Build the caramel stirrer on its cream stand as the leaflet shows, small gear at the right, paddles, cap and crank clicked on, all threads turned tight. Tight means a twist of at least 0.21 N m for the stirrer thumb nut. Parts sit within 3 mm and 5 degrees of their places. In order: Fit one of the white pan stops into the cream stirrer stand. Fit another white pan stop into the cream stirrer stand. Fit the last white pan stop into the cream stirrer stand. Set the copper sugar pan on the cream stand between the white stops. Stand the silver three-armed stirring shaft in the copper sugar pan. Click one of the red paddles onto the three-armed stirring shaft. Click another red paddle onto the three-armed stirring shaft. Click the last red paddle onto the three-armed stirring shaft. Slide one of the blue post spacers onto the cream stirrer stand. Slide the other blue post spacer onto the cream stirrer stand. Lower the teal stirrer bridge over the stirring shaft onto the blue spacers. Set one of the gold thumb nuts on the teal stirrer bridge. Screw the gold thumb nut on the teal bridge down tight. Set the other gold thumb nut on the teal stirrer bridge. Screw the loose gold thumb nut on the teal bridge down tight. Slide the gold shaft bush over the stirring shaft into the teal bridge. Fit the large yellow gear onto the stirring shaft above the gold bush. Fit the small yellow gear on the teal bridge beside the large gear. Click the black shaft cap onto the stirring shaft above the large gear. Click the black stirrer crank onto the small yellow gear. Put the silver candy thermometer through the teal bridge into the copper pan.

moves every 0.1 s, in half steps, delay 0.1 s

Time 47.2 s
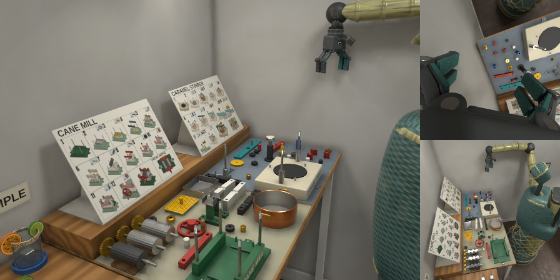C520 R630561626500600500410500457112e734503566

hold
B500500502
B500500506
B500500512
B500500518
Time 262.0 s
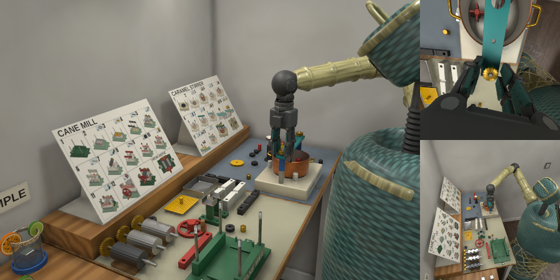C520 R562612537500600500588500452037e678549567

R499500498498396501500e495534516
R499500498498396501500
R500500500500396500500e496530514
R499500498500396500500
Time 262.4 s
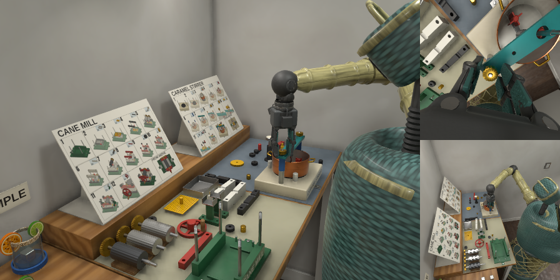C520 R562612537500600500596500528037e677555570

R499502498498396501500e494532515
R500500500498396501500
R500500500498396501500e495530512
R499500498500396500500
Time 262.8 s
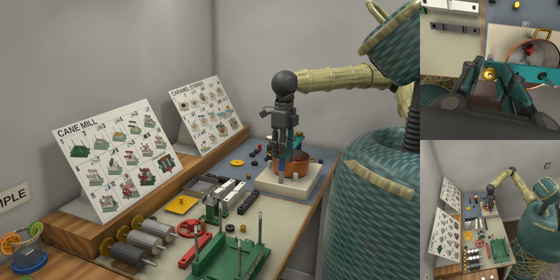C520 R562612537500600500547500588037e676562573

R499500498500412500500e494524510
R499500498500452500500
R500500500
hold
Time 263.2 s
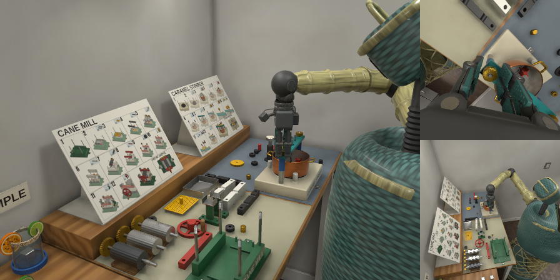C520 R562612537500600500508500600037e675565574

R499498498500500500463
R499500498
hold
hold
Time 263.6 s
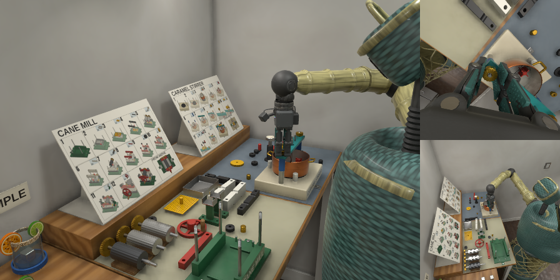C520 R562612537500600500508500600024e675565574

R499500498500518500500
R499500498500558500500
R499500498500592500500e504480491
R499500498500604500500
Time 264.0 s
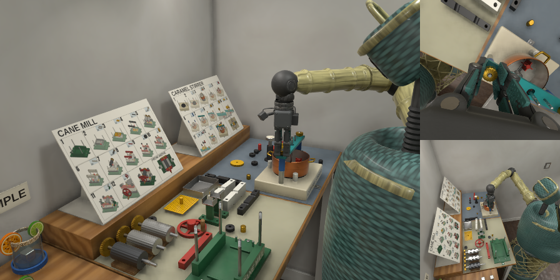C520 R562612537500600500545500589024e676562573

R499500498502606499500e506474490
R499500498502606499500
R499500498502606499500e502470487
R499500498501606497500
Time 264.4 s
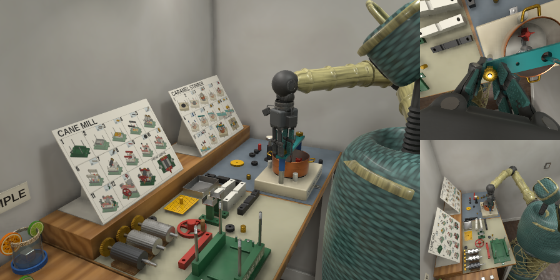C520 R562612537499600500596501529024e678556570

R499500498501606497500e501468486
R499500498501606497500
R499500498501606497500e499466485
R499500498501606497500
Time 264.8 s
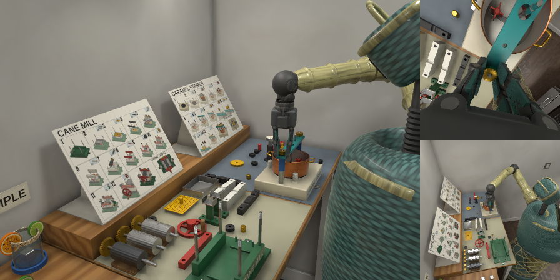C520 R562612537499600500587501452024e679549567

R497500499501606497500e496466484
R497500499501606497500
R497500499501606497500e497466481
R497500499501606497500
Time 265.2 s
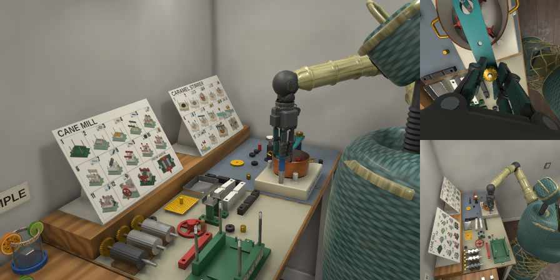C520 R562612537500600500526500403024e679541563

R497500499499606498500e498462479
R497500499499606498500e496462480
R498500501499608498500
R498500501500606500500e495458471
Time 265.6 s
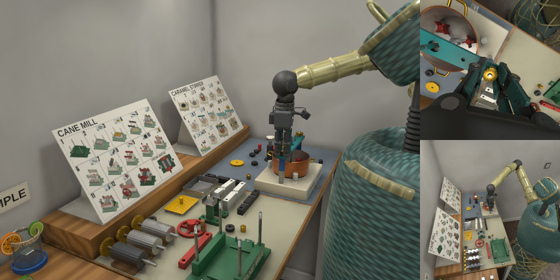C520 R562612537500600500449500414024e678532557

R498500501502606499500e494460472
R496498502502606499500
R496498502501606497500e490452465
R496498502501606497500
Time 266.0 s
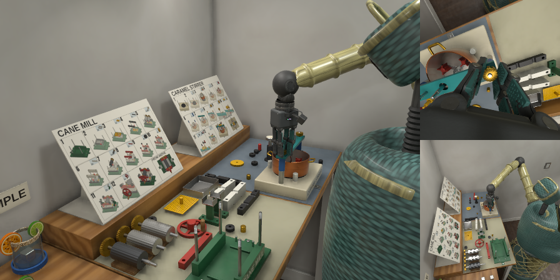C520 R562613536500600500405499467024e678525552

R499498503502598499500e488452461
R499498503502578499500
R499498503502552499500e490474478
R499498503502526499500
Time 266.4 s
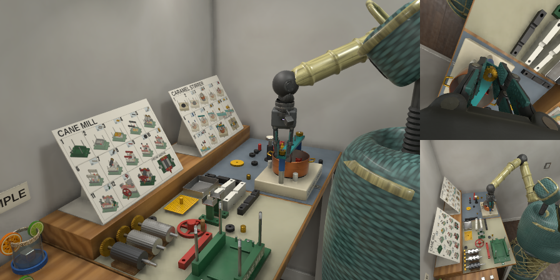C520 R562613536499600500406500534024e675515544

hold
hold
R499498503502516499500
R499498503502528499500
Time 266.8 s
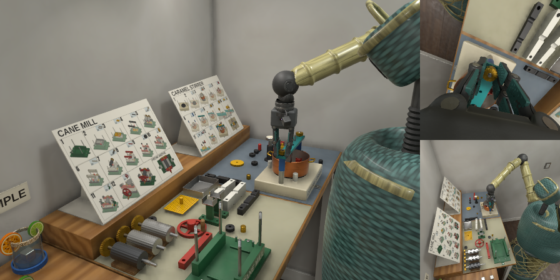C520 R562613536500600500408500539024e675515544

R499498503500522500500
hold
hold
R499498503502536499500e492484486
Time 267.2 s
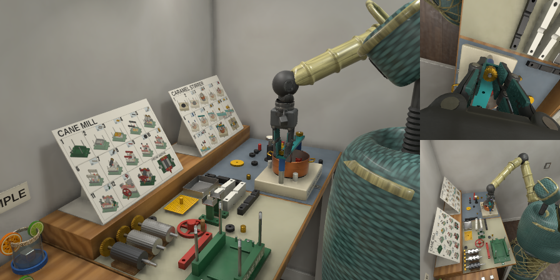C520 R562613536499600500414500550024e674512541

R499498503502564499500
R499498503502568499500e484464461
R499500498500480500500e504512512
hold
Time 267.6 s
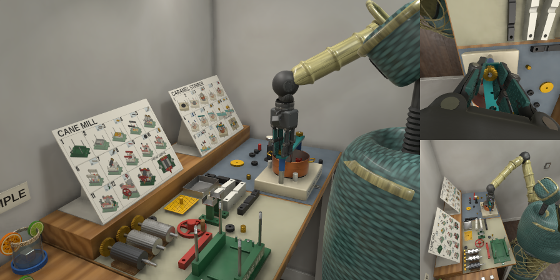C520 R562613536500600500427500569024e673509538

hold
hold
hold
R499498498500514500500
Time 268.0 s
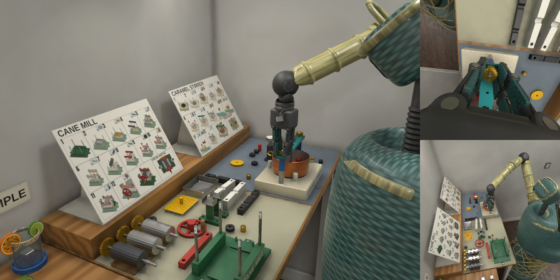C520 R562613537500600500422500563023e674510539

R498498501500532500500
R498498501500526500500e495488487
hold
hold
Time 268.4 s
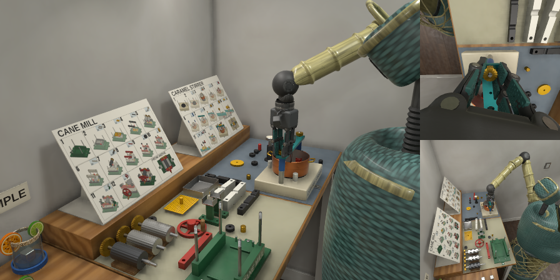C520 R562613536500600500432500573023e673508537

hold
R500500500500500500500
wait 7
R500500500500500500514
hold
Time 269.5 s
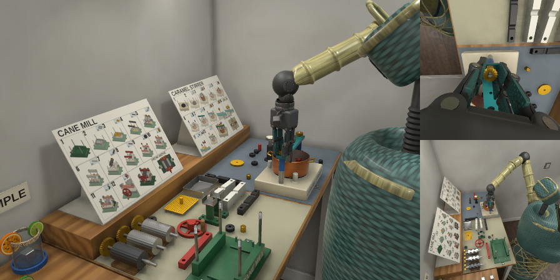C520 R562613537500600500432500573023e673508537

hold
hold
R499494498
R499474498500502500500
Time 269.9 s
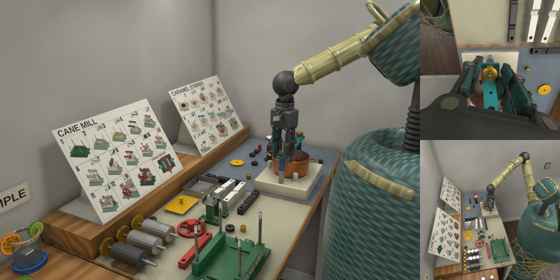C520 R562613537500600500432500573037e673508537

R499456503500502500505
R504450516500494500500e522502495
R511456533500484500500e530516509
R521466557500474500500e538530520
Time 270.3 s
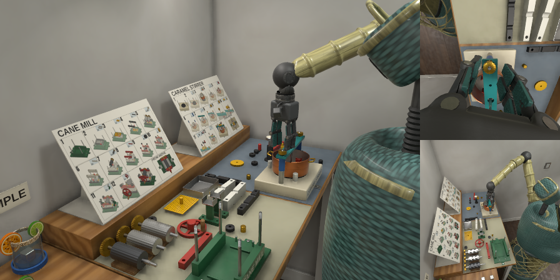C520 R563604539499600500430500571042e678508536

R527474574500468500500e542540527
R530484581500466500500e539544531
R530490584502464499500e537544530
R530494586502464499500e531544529
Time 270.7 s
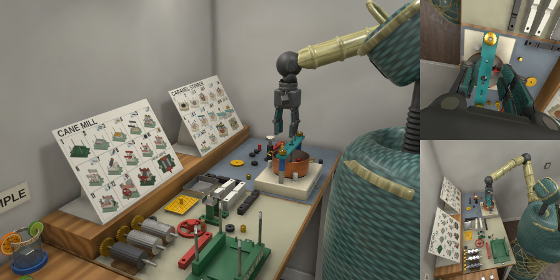C520 R569599555499600499415500552042e687518542

R531498588502464499500e528544526
R533500587500464500500e525542525
R533502587500464500500e522540524
R531500588502464499500e519538522
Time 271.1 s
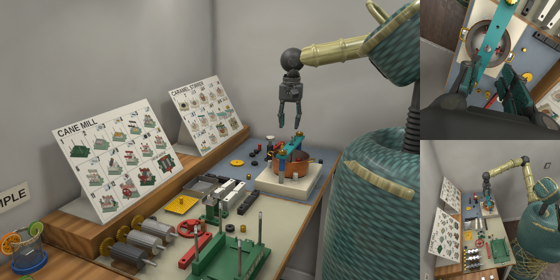C520 R576598574499600499404500527043e693527548

R530500586502464499500e513536520
R530502586502464499500e510534519
R530504584502464499500e508530519
R528510578502466499500e505528518
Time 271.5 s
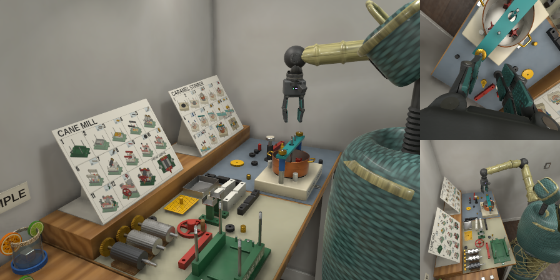C520 R583598593500600499400500500042e696535552

R526518573503470501500e505528518
R522528566503470501500e503530519
R521536559502470499500e501530518
R519550551502470499500e501532518
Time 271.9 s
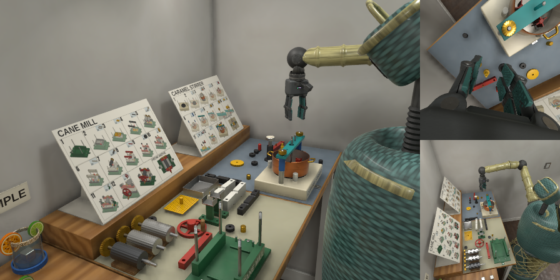C520 R589603609500600499403499477042e697542556

R515558544500470500500e502534520
R513570536500470500500e502536520
R510578531503468501500e502538520
R508584523503466501500e502538517
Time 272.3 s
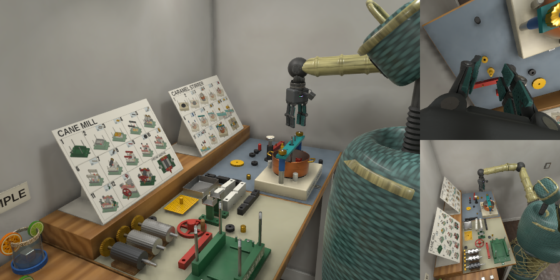C520 R592617618500600499411500455042e697550561

R507586517500466500500e501538518
R506582511500468500500e500536516
R503572505500472500500e500530513
R501560502503484501500e499522510
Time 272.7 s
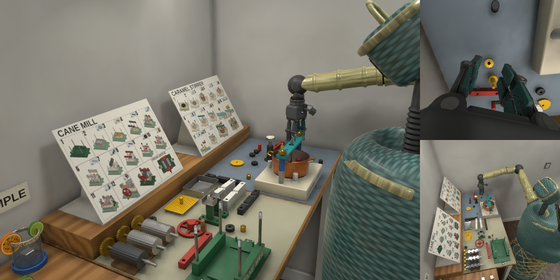C520 R594635622500600499425500434042e696557564

R500546500e499516507
R499524498
R499504498500500500500
hold
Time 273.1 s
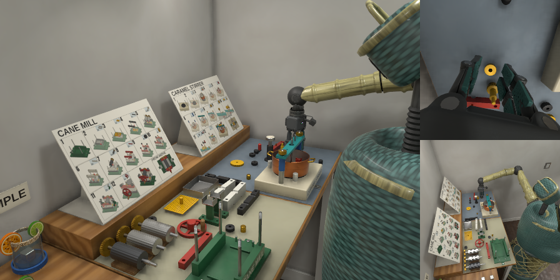C520 R594643622500600500428500431043e696559565

hold
hold
R497502499
R496512500
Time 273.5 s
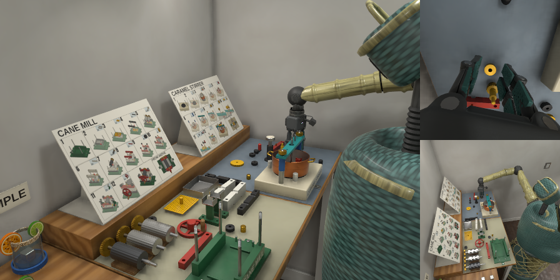C520 R594643622500600500428500431042e696559565

R494522501
R495528503
R498526501
R499514498
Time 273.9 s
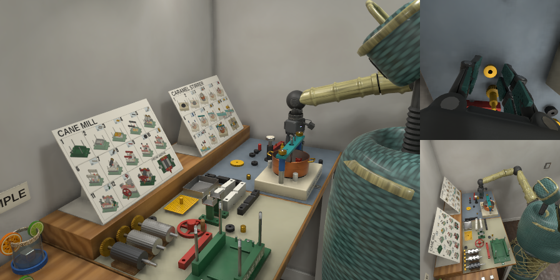C520 R593649623500600500428500431043e694561567

hold
hold
R497498499500500500474
hold
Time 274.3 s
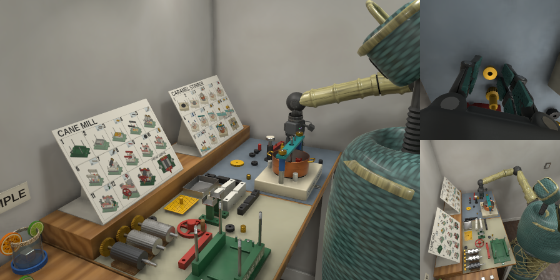C520 R593649623500600500428500431041e694561567

hold
hold
R500496500
R499476498500500500492
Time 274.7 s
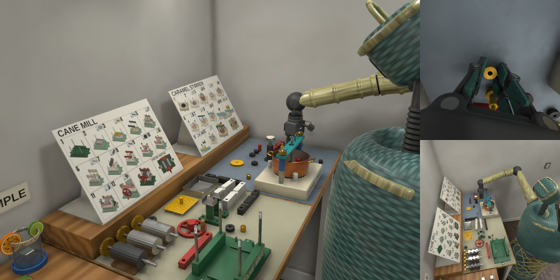C520 R593649623500600500428500431024e694561567

R499452498e508490493
R497424495e509482488
R498406492e508472485
R496396488e504464482
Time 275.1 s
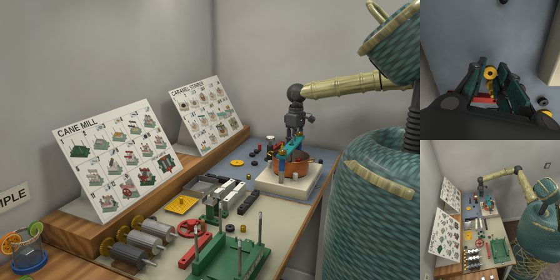C520 R593635622500600500428500431024e696557564

R493392483e502462483
R492398477e502464483
R491408471e501464481
R489420463e501468481
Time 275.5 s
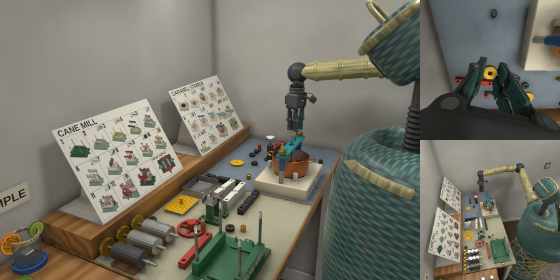C520 R591613617500600500428500431024e697549560

R485428456e502472483
R484440449e503474485
R483452443e503476485
R481464435e504480486
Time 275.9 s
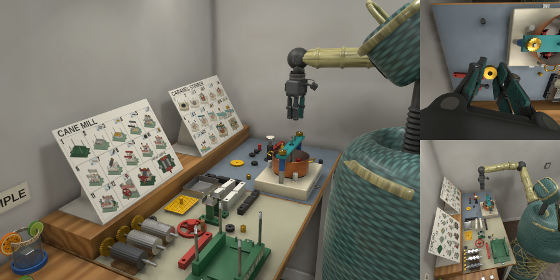C520 R589601608500600500428500431024e697544557

R479474427e504482486
R476486418e502482487
R473492408e501482488
R471498400e499480489
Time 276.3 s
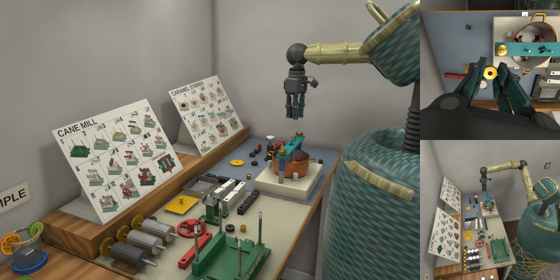C520 R583596589500600501428501431024e698539554

R470502394e494480489
R471504395e491480491
R474508405
R479514427
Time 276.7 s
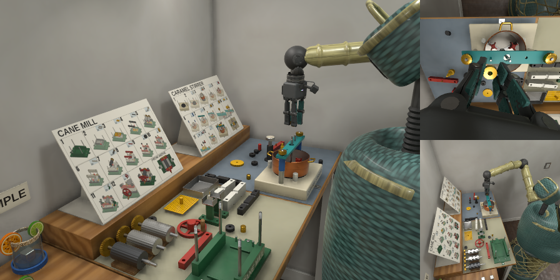C520 R577597567500600501428501431024e696534551

R485518451
R494512476
R498504492
hold
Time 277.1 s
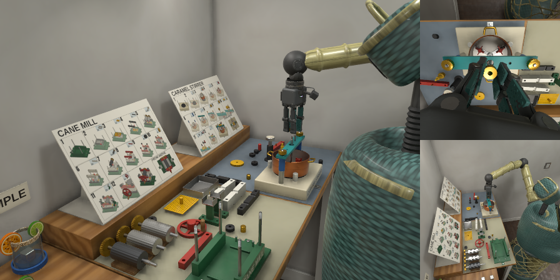C520 R576600560500600500428500431024e695532551

hold
R498502501
R496506502
R496510502
R498512501
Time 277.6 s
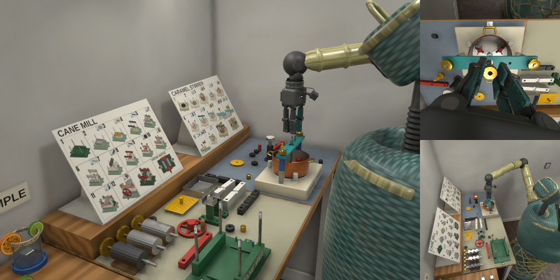C520 R575600561500600500428500431024e694532551

R500510500
R499510498
R499510498
R499510498e501510506
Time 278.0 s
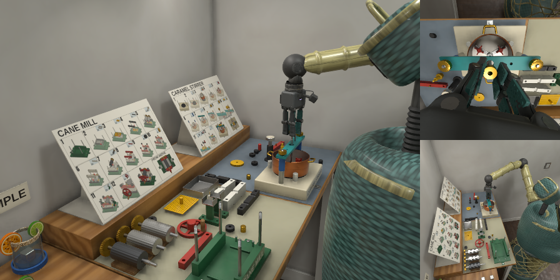C520 R575603561500600500428500431024e694533552

R500510500
R500512500
R499512498
R499510498
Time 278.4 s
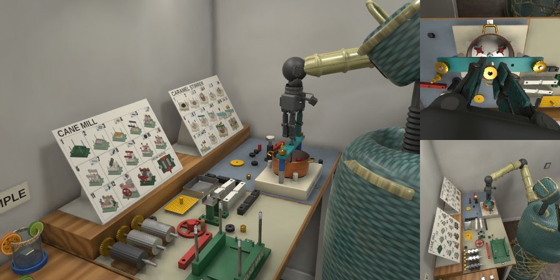C520 R575606561500600500428500431024e694534553

R500510500
R500512500
R500510500
R500510500
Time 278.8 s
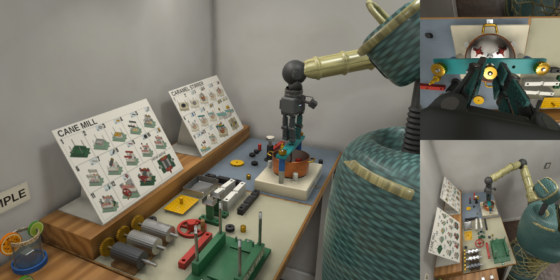C520 R575608561500600500428500431024e694535553

R499510498
R499510498
R499510498
R500510500
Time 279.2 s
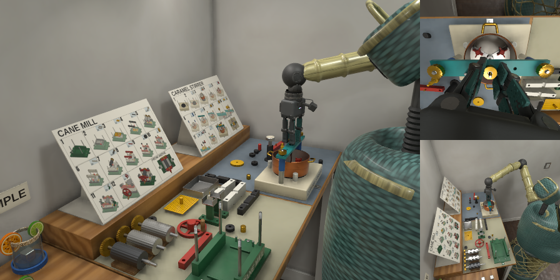C520 R575611561500600500428500431024e693535554

R500510500
R499510498
R499508498
hold
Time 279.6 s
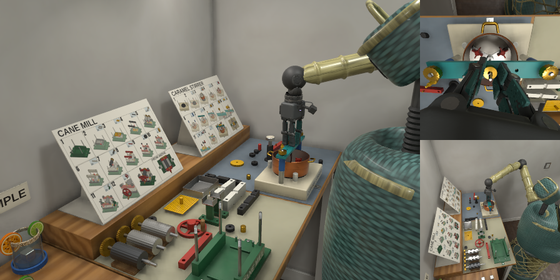C520 R575613561500600500428500431024e693536554

R500504500
hold
hold
R500500500500500500500
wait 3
R499500498500500500512
hold
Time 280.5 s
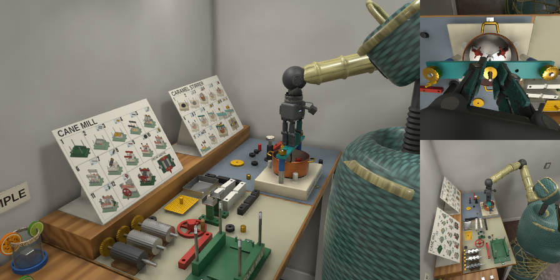C520 R575613561500600500428500431024e694536554

hold
hold
R498494501
R498476501
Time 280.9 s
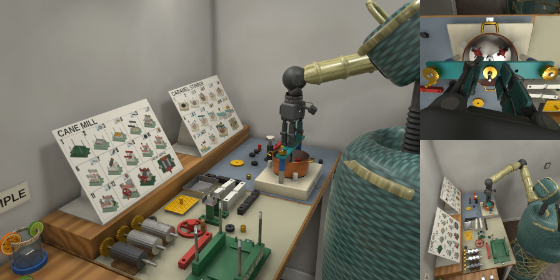C520 R575613560500600501428500431036e694536554

R495456503499500498537
R485444510
R472442524500500500500e477482499
R457450539e460486506
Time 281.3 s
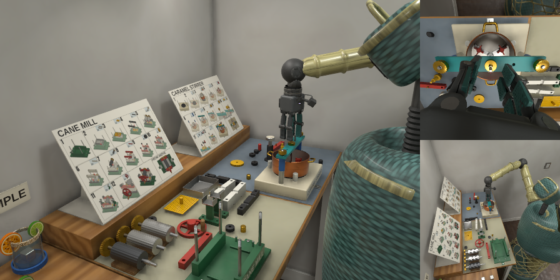C520 R574605562500600500428500431054e692532552

R444464553e442484511
R430476563e424486516
R420484571e415488519
R417494574e411496521
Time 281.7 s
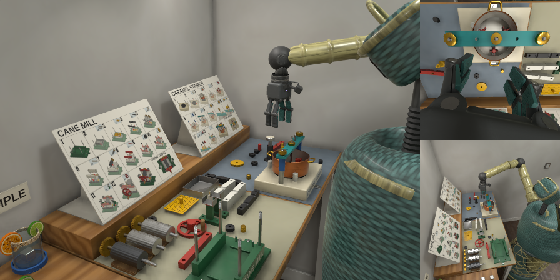C520 R560595575500600499428500431073e675528556

R421500572e413502520
R430508565e421508518
R439516556e432512516
R447528549e439516517
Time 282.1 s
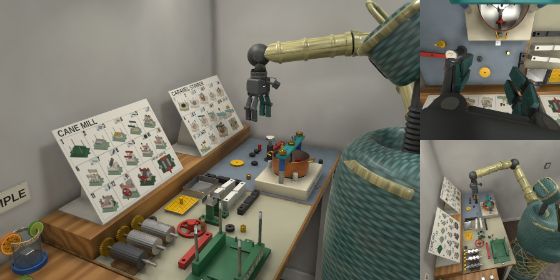C520 R545595588501600499428500431073e661529559

R451540545e446522518
R457552539e451526519
R462564534e458530518
R469576531e463532520
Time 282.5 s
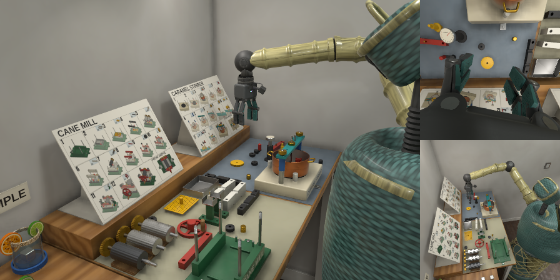C520 R534605599500600499428500431073e646535564

R474588523e468538522
R479596520e473540521
R485604515e477544521
R490606510e482544521
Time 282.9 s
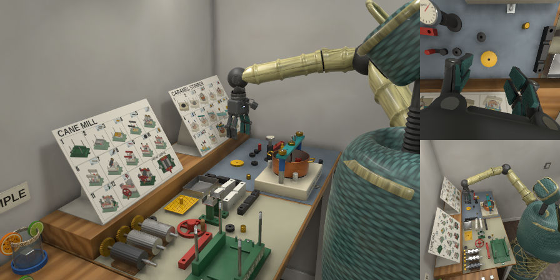C520 R528622604500600499428500431073e640542568

R493600504e485540519
R498580501e490532515
R500554500e494522510
R500524500
